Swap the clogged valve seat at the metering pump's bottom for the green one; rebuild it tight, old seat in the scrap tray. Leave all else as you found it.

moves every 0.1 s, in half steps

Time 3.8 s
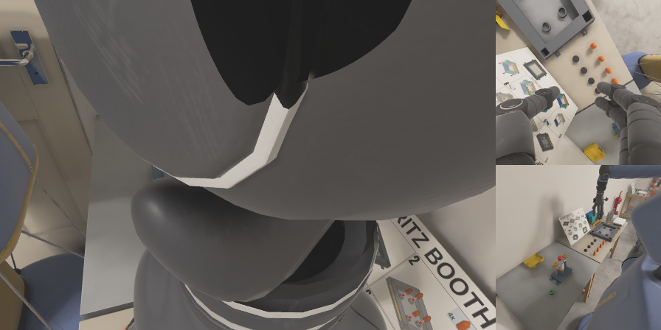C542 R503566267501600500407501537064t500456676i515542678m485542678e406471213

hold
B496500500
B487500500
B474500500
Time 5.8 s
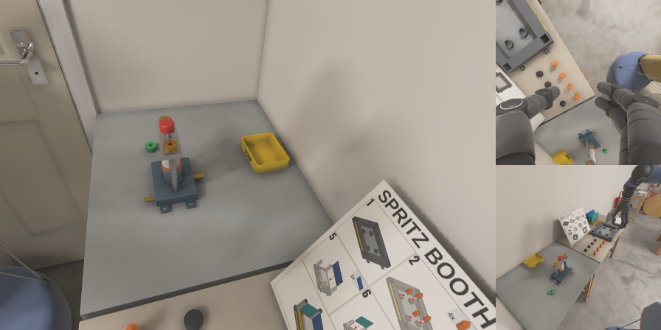C542 R451566260501600500405501531064t500456676i515542678m485542678e358471200

B500500557
B500500565
B500500571
B500500575
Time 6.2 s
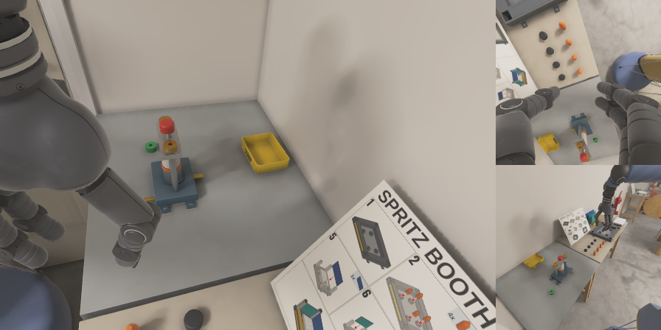C542 R465566299500600500400500509064t500456676i515542678m485542678e384471217

B500500576
B500500576
B500500573
B500500568
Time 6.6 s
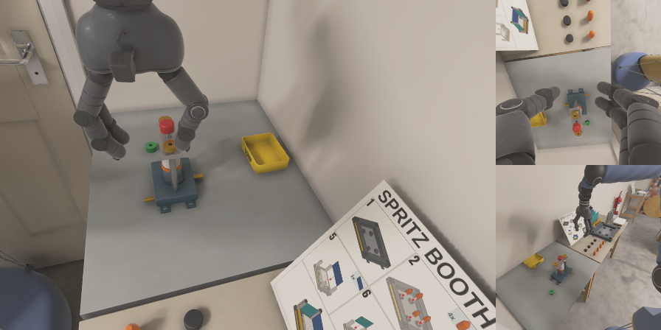C542 R470566337500600500401500489064t500456676i515542678m485542678e410471244

B501500562
B501500554
B500500544
B500500532
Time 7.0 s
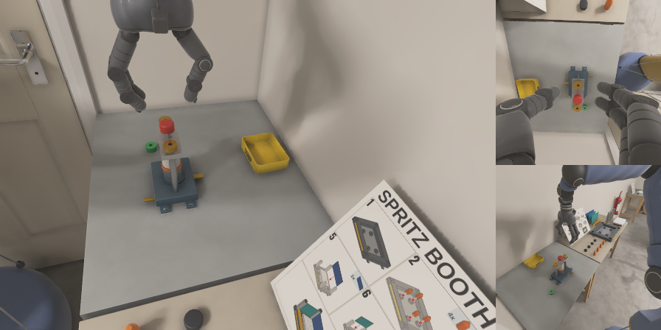C542 R468566371500600500404500471064t500456676i515542678m485542678e425471266

B500500520
B500500508
hold
hold
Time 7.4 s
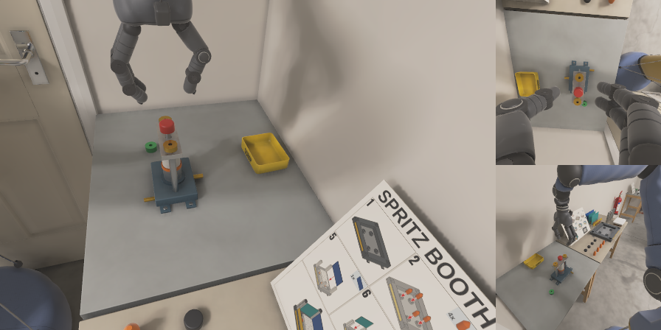C542 R467566375500600500405501469064t500456676i515542678m485542678e428471271

hold
hold
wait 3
R496516501t500507500i500493500m500493500e498496506
R495538503t500512500i500488500m500488500e495490509
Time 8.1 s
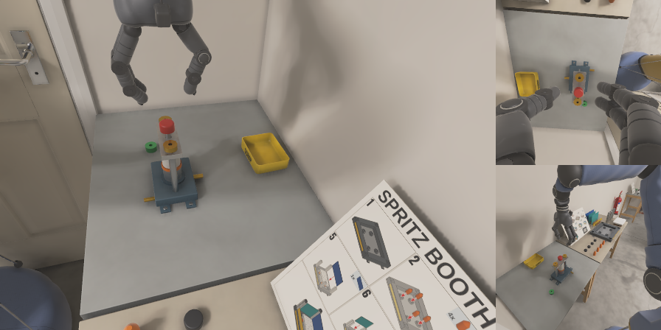C542 R467568375500600500405500469062t500457676i515541678m485541678e427470272

R496560505500502500500t500512500e515510505
R497576503t500503500i500498500m500498500
R497584501t500516495i500488497m500488497
R498582499t500503500i500498500m500498500
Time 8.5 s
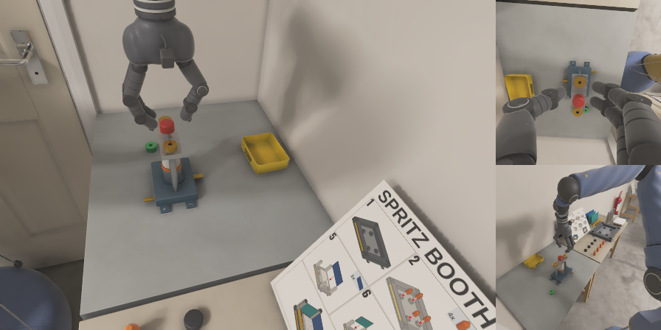C542 R467584376500600500405500470041t500468676i515532677m485532677e433475273

R496568499t500517495i500486497m500486497
R496554501500502500500t500496503i500501502m500501502
R496538501t500510498i500492499m500492499
R496524499t500492503i500505502m500505502
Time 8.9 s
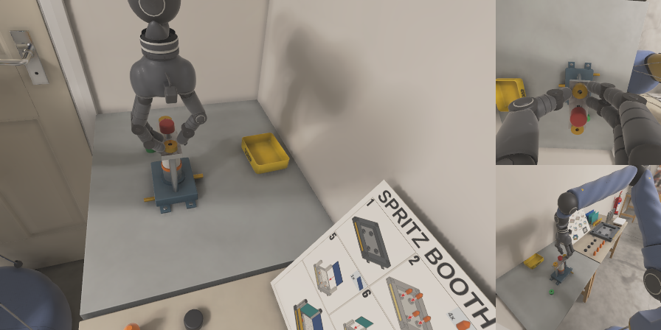C542 R467597376500600499404500471025t500476675i515524677m485524677e439481274

R496510499
R496502499t500491502i500506501
Rt500496501
Ri500501500
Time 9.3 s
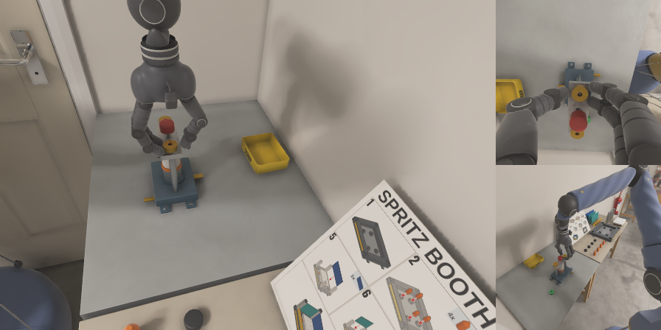C542 R467599376500600500404500471035t500470677i515528678m485527678e440482273

hold
hold
Rt500501500
R497496501
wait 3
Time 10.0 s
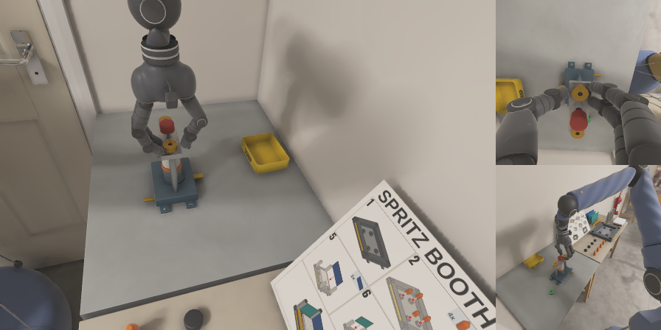C542 R467599376500600500404500471035t500471677i515528678m485528678e440482274

hold
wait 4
R505496510t500503500i500498500m500498500
R514494517t500511497i500492498m500491498
R516494495t500504499i500497500m500495499
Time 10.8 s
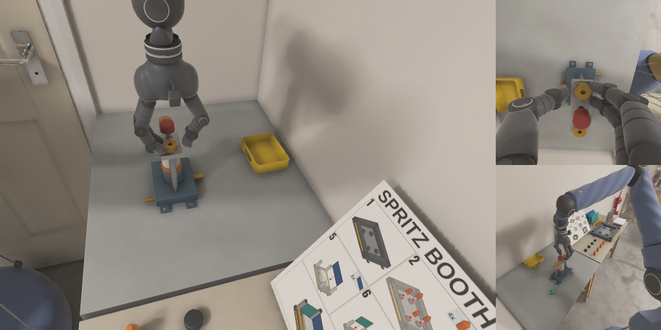C542 R468598377499600499404499470033t500474676i515529678m485531679e440481276

R516496467t500503499i500495499m500493498
R522496448t500495501m500499500
R522498444501500498500t500496501i500498500m500493499
R482498463m500488498
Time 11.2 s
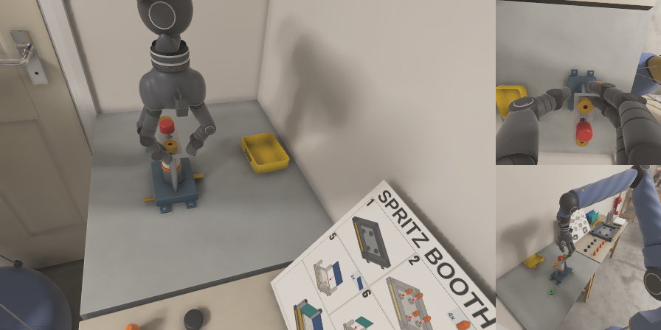C542 R473598369499600500404500471032t500474676i515525678m485532679e438484267

R438496491m500489498
R446494525i500501500m500497499
R480494550m500501500
R489500557
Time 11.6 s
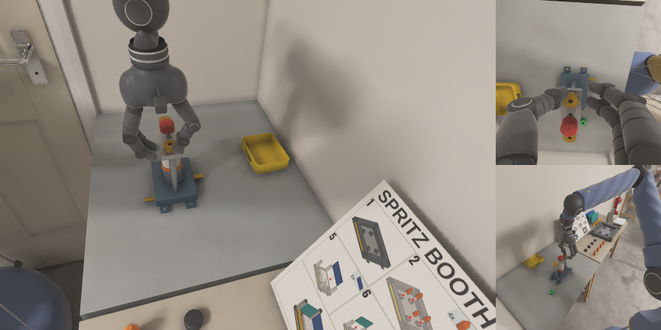C542 R465598372501600500404501471033t500469677i515526678m485524677e438482269

R477502554
R491498529t500506499
R517494505t500506499
R533494495t500502500
